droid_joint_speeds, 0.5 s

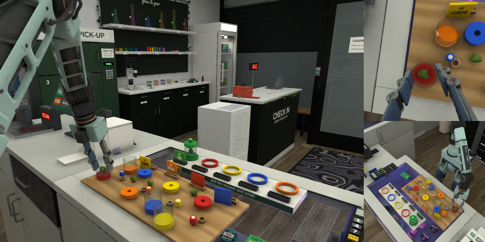R joints -26 35 27 101 -38 37 52, 454 388 58, 27 11 -96, 39 -92 0, 48. Torso joints 432. Base. Camera 53 -353 420, 72 65 -25, 67 -74 -1

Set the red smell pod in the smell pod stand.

[0.23, -0.13, 0.11, -0.18, 0.21, 0.28, -0.32, 0.69, 0.000, 0.000, 0.000, 0.000]
